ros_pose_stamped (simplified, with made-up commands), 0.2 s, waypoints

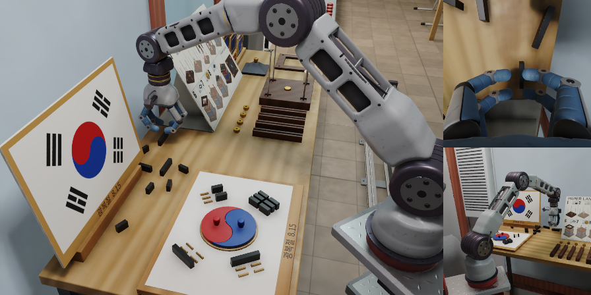R 654 -588 45, 0 0 -100, 72 -69 -1, 16, tips 18 -16 130, 18 16 131, -18 16 131, -18 -16 130. Base. Camera 1004 362 666, -41 -72 -57, -87 49 0
pose: {position: {x: 0.6541, y: -0.5876, z: 0.0451}, orientation: {x: -0.920, y: -0.392, z: 0.001, w: 0.003}}
gripper: {position: 0.0159}
thumb: {thumb_x: 0.0184, thumb_y: -0.0160, thumb_z: 0.1303}
index: {index_x: 0.0184, index_y: 0.0159, index_z: 0.1309}
middle: {middle_x: -0.0184, middle_y: 0.0160, middle_z: 0.1307}
ring: {ring_x: -0.0184, ring_y: -0.0158, ring_z: 0.1302}
base: {forward: 0.0000, left: 0.0000, turn_left: 0.000}

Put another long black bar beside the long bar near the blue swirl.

pose: {position: {x: 0.6563, y: -0.5980, z: 0.0301}, orientation: {x: -0.922, y: -0.387, z: -0.001, w: 0.001}}
gripper: {position: 0.0158}
index: {index_x: 0.0184, index_y: 0.0161, index_z: 0.1302}
middle: {middle_x: -0.0184, middle_y: 0.0162, middle_z: 0.1308}
ring: {ring_x: -0.0184, ring_y: -0.0160, ring_z: 0.1301}
base: {forward: -0.0001, left: -0.0002, turn_left: 0.000}
